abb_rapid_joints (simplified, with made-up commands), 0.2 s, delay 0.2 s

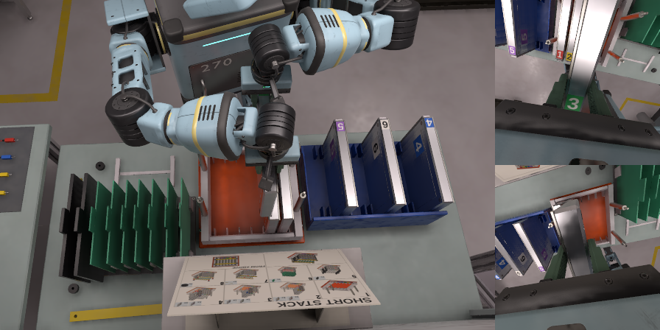R joints 121 11 -85 71 108 -106 79, 475 -38 1263, 0 0 -100, -27 -96 0, 35. L joints 128 16 -82 105 122 -97 77, 306 10 1264, 0 0 -100, -27 -96 0, 35. Torso joints 512. Base. Camera 770 -199 2119, -35 13 -93, 32 95 1
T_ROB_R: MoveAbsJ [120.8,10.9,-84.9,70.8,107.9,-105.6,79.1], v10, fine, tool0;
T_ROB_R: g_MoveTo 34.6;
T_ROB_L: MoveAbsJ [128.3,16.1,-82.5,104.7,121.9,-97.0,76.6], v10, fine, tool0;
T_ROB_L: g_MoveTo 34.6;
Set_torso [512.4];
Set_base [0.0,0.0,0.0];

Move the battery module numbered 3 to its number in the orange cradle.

T_ROB_R: MoveAbsJ [120.9,10.4,-84.7,69.9,108.2,-106.1,78.7], v50, fine, tool0;
T_ROB_R: g_MoveTo 0.0;
T_ROB_L: MoveAbsJ [128.5,16.3,-82.1,104.6,122.2,-97.3,76.3], v40, fine, tool0;
T_ROB_L: g_MoveTo 0.1;
Set_torso [513.7];
Set_base [-4.6,-15.2,0.0];
